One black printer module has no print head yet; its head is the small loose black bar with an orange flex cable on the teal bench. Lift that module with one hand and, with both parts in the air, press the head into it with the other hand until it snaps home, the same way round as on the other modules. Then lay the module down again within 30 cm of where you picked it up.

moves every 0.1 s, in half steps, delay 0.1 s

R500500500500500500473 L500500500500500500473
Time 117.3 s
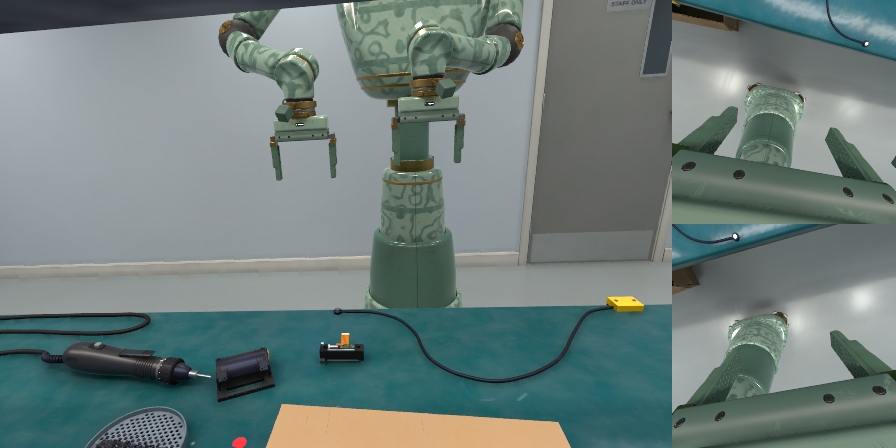C518 R481541460500600500400500507110e440461515 L543534447500600500400500508110e598477495

R503500491 L511500492
R507498479 L525502482
R512498460 L545506468
R517498444 L563508453
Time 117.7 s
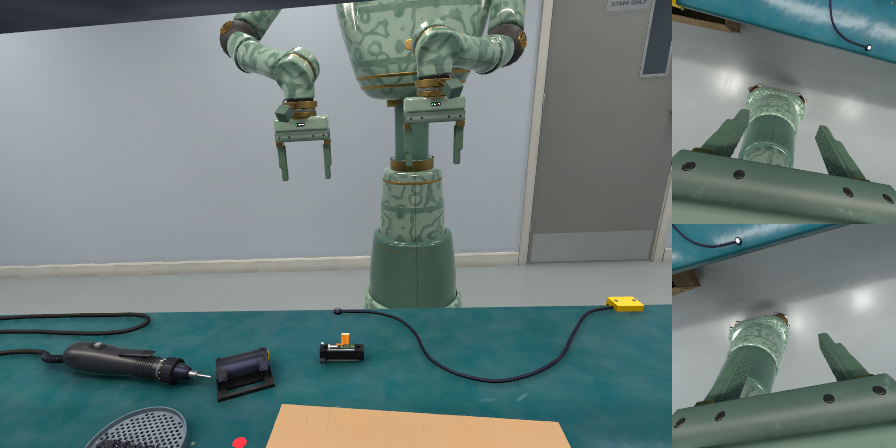C518 R482541457500600500400500507083e442462513 L547535444500600500400500508083e599477494

R518496436 L574508445
R518496434 L574508445
R518498434 L574508445
R518498434 L572508446
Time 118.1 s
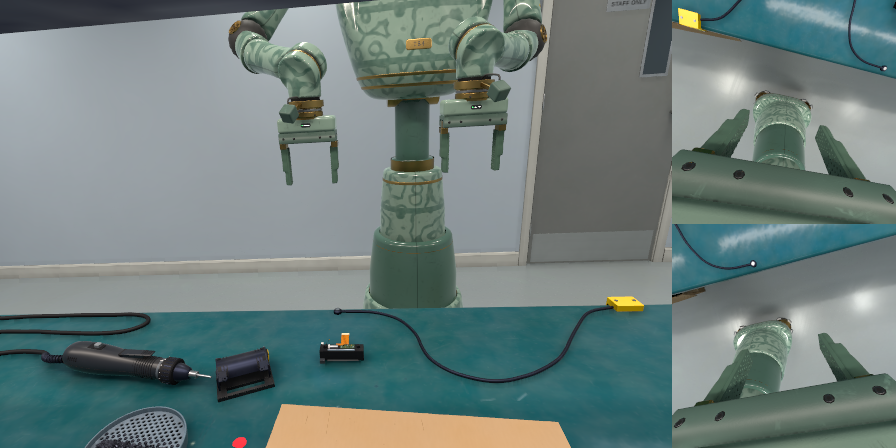C518 R486541443500600501400500507083e449464503 L563537432500600500400500508083e608476489

R518496434 L574508445
R518496434 L574508445
R515498443 L563508453
R511498458 L549506466
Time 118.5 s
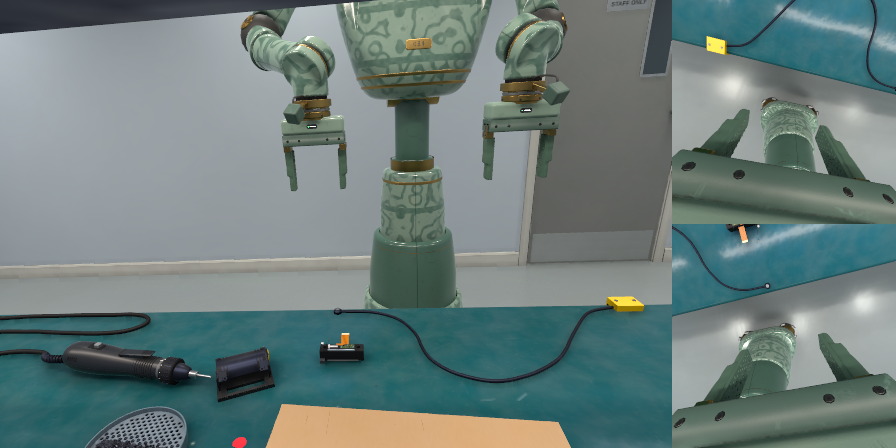C518 R490541428500600501400500507083e459464492 L579539420500600501400500508083e615472482

R506498477 L529502481
R503498491 L511498492
R500498500
hold
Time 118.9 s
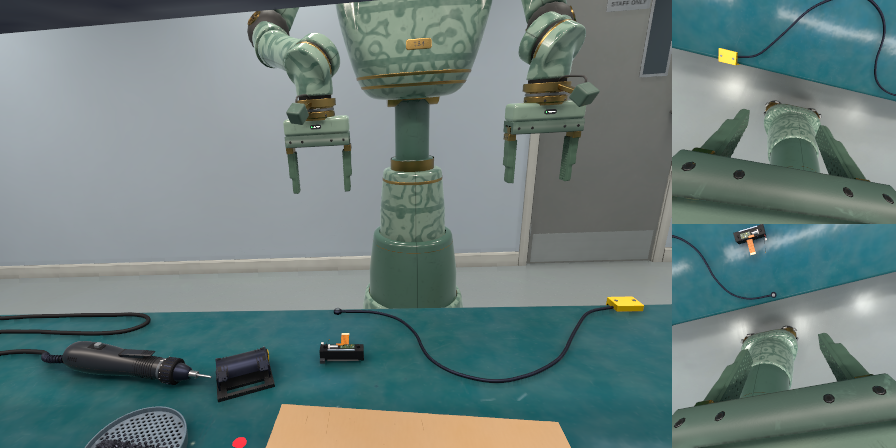C518 R491540423500600500400500507083e464463487 L584540416500600500400500508083e617470479

hold
hold
R500502502 L500500502
R500508502e502510502 L500508502e502510502
R500520500e505526503 L500520502e496524503
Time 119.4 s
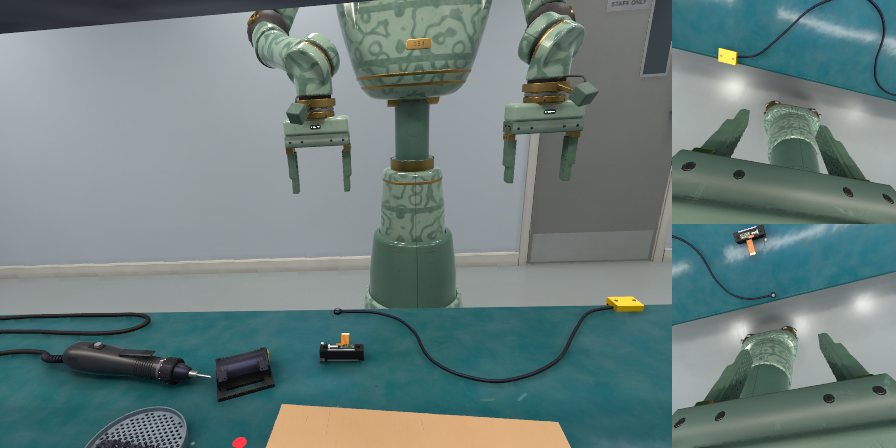C518 R491541424500600500400500507083e464463487 L584540416500600500400500508083e617470479

R500534500e505542505 L500534500e493538505
R500544500e507548505 L500544500e491546506
R500552500e511550502 L500554500e488546504
R500548500e509548503 L498548500e490544504
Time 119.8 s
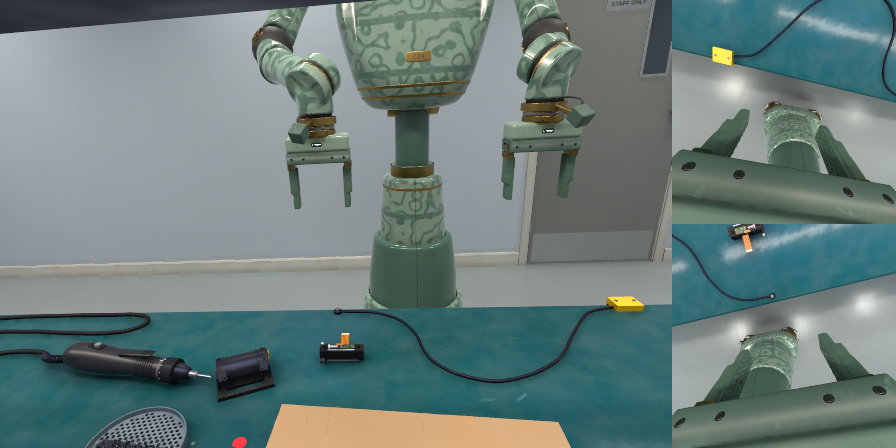C518 R491549424500600500400500507083e466471488 L584549416500600500400500508083e616478480

R500540502e503546504 L498538500e495544505
R500536502e500544502 L500536502e497544505
R500538500e500544502 L500538502e495544505
R500540500e502544502 L500542500e492544503
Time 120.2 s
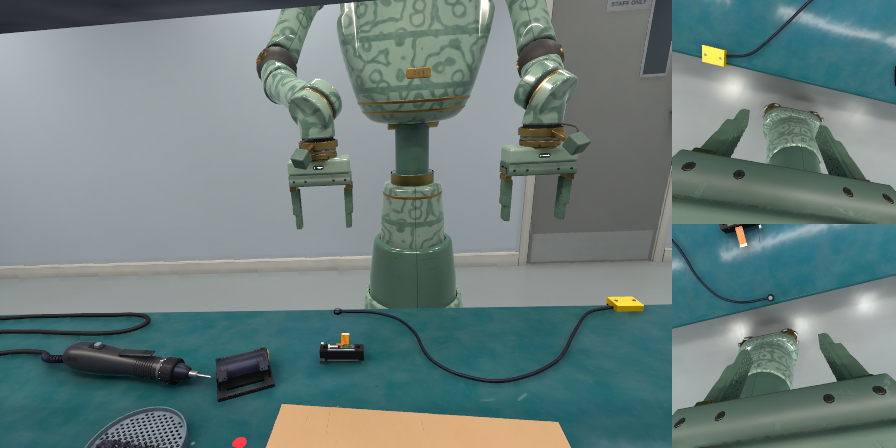C518 R491559424500600500400500507083e467481488 L584558417500600500400500508083e614488481

R500540500e502544502 L500540500e494544503
R500538500e502544502 L500538500e495544505
R500538502e502546502 L500538502e493546505
R500538502e503546504 L500538502e491546506
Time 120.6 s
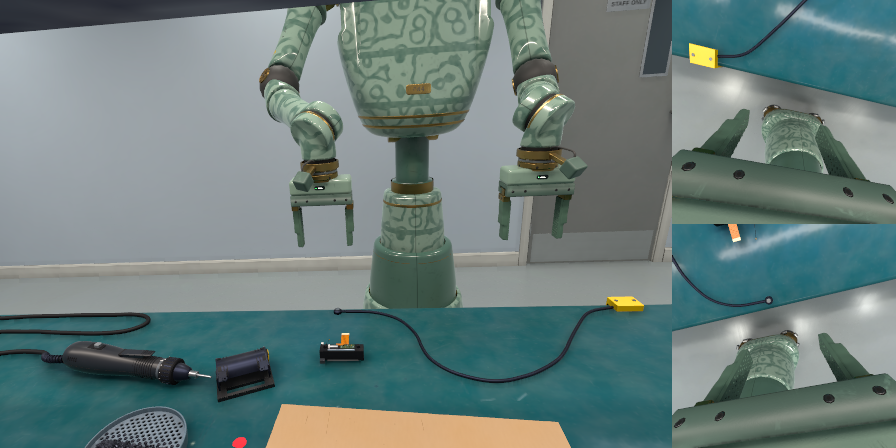C518 R491568424500600500400500507083e467491489 L584567416500600500400500508083e613497481

R500534500e501546504 L500532500e491546506
R500522500e499542504 L500522500e489542508
Re501524504 L500508500e489524508
hold
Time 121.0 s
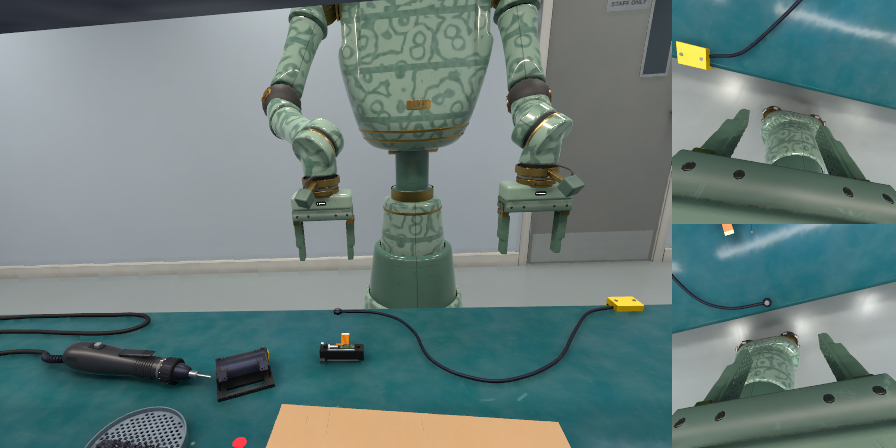C518 R491574424500600500400500507083e467501490 L584574416500600500400500508083e611507483

hold
hold
R502500500
hold
R500498500
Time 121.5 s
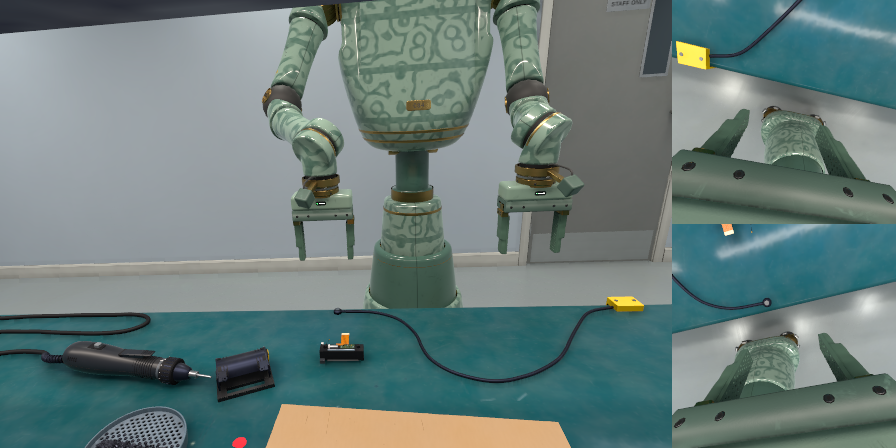C518 R491574423500600500400500507083e468502490 L584573416500600500400500508083e610508483

Re496510501 Le498512502
Re492518501 L500498500e499522504
Re490524502 Le499528504
Re488526502 Le497532505
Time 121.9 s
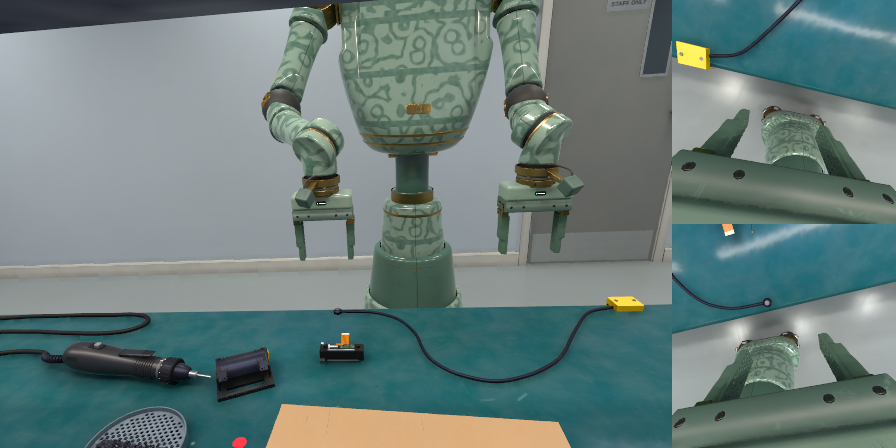C518 R491574423500600500400500507083e467504490 L584573416500600500400500508083e610510484

R500498502e488530502 Le495536505
Re488534500 Le492540503
Re486536498 Le490542504
Re485536496 Le488544502
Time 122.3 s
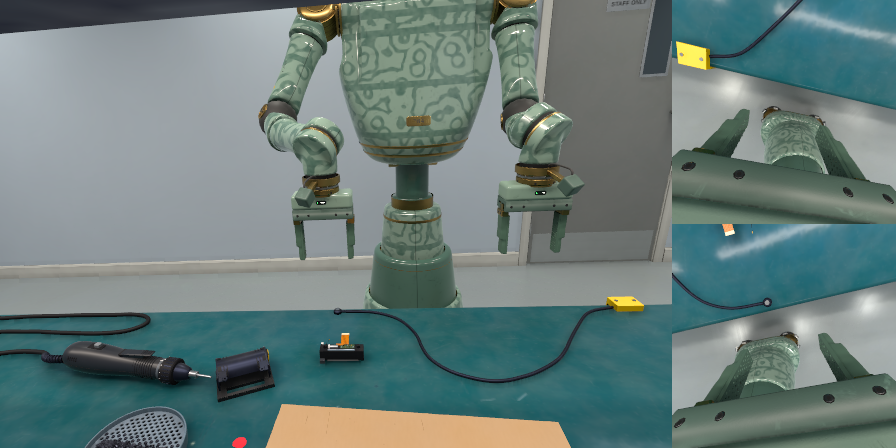C518 R491574424500600500400500507083e464510490 L584573416500600500400500508083e609518484

Re487536496 Le486544500
Re489536494 Le484544501
Re489534494 L498500502e482542499
Re489532494 Le480538499
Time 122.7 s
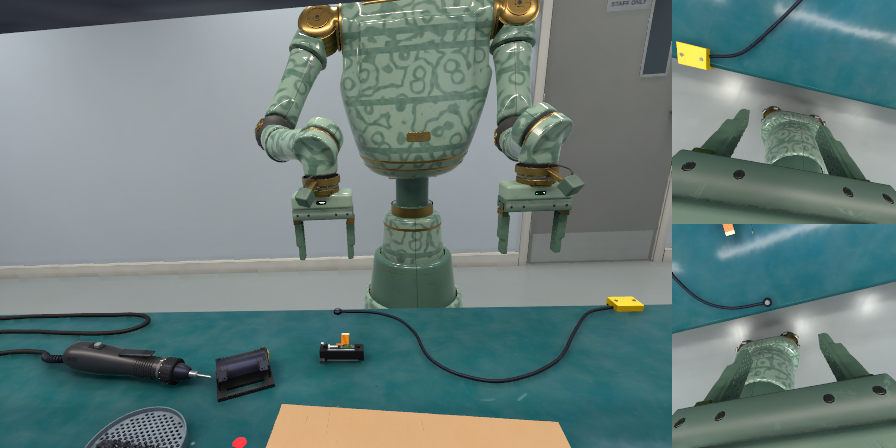C518 R491574424500600500400500507083e461519489 L584573416500600500400500508083e606528485

Re489528494 L500500500e479532497
Re491522493 Le479528497
R500502500e493518493 Le482522499
Re495514495
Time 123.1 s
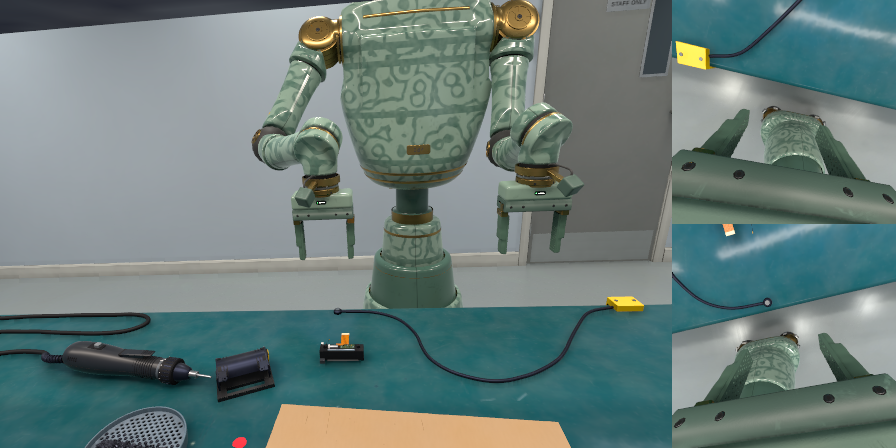C518 R491574423500600500400500507083e458525488 L584573416500600500400500508083e601536484

L500502502
hold
hold
hold
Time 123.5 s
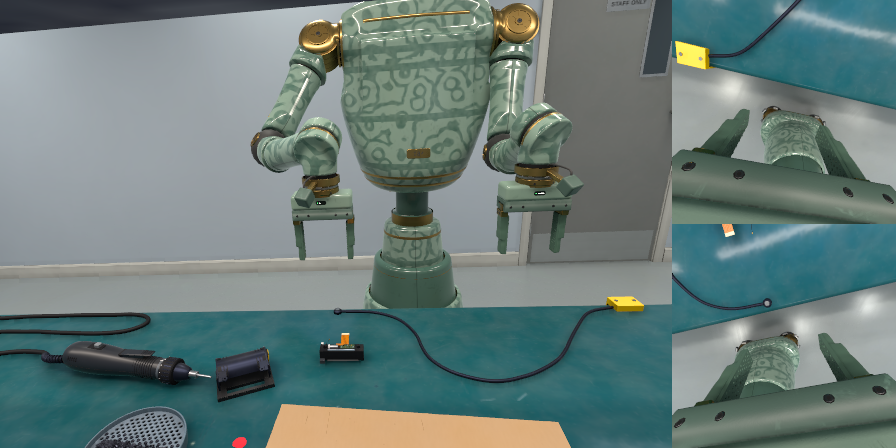C518 R491574423500600500400500507083e458526487 L584573416500600500400500508083e599538484

hold
L500500500e513504496
Le542504487
Le564500481
L500498500e573492476
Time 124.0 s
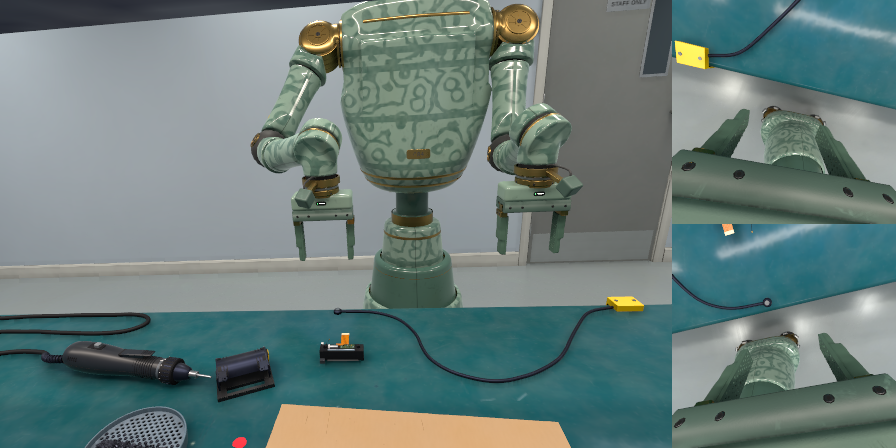C518 R491574424500600500400500507083e458527487 L584574416500600500400500508083e604538483

Le578484471
Le578478467
Le575470465
Le571464462
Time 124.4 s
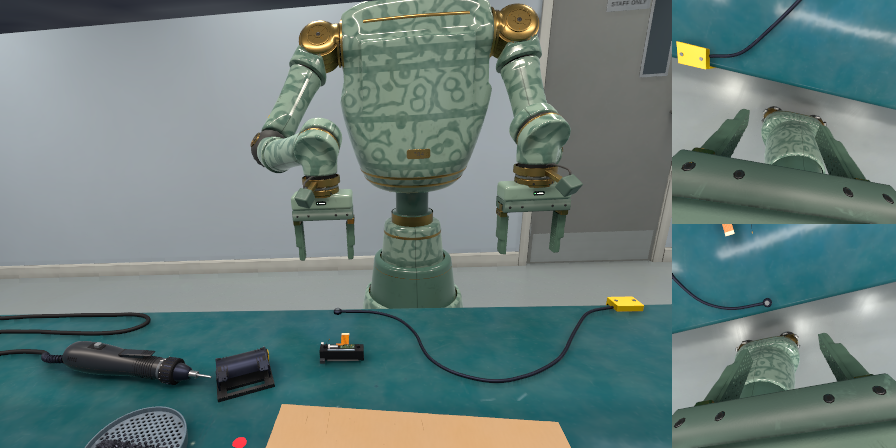C518 R491574423500600500400500507083e458527487 L584573416501600500400501508083e620535477

Le565458461
Le559452462
Le550448461
Le545446462
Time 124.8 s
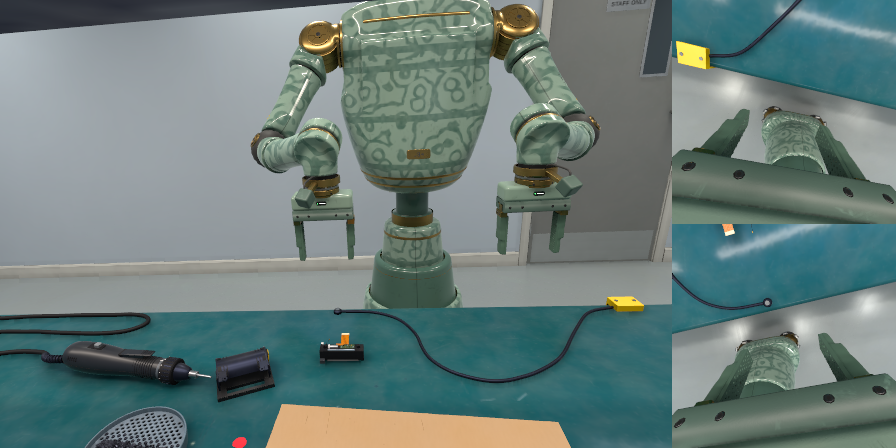C518 R491574423500600500400500507083e458527487 L584574416501600500400501508083e634526469

L500498498e538444461
R500498500 L502496498e531444465
R502484489 L502482489e516456473
R504466475 L501464480e505468479
